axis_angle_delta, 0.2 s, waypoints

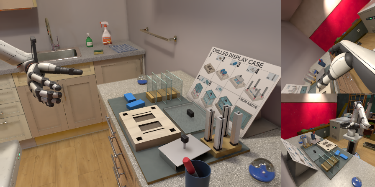R 440 26 1169, 85 -50 -16, -51 -86 -2, 136, tips 21 -15 175, 30 148 177, 6 149 178, -18 150 173, -40 147 146. Base. Camera 445 -735 1430, 30 86 -42, 93 -35 -6

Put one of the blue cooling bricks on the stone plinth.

position: 0.0 0.0 0.0; rotation: 0.66 -0.54 -0.52 0.1; index: 0.0 0.0 0.0; middle: 0.0 0.0 0.0; ring: 0.0 0.0 0.0
base: 5.3 0.5 -0.1
